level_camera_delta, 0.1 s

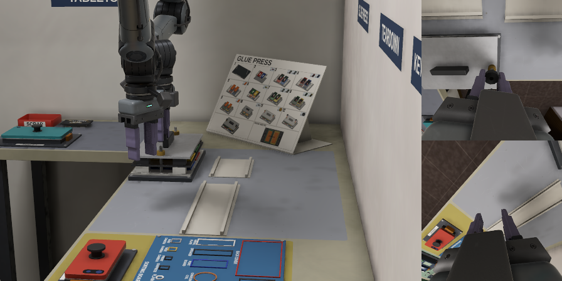R -156 414 1506, 0 100 0, 62 0 78, 43. L -133 437 1757, 0 100 1, -32 1 -95, 29. Base. Camera 556, 0 25 97, 100 1 0

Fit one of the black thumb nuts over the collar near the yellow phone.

R500500500 L500515500499500500471 B500500500
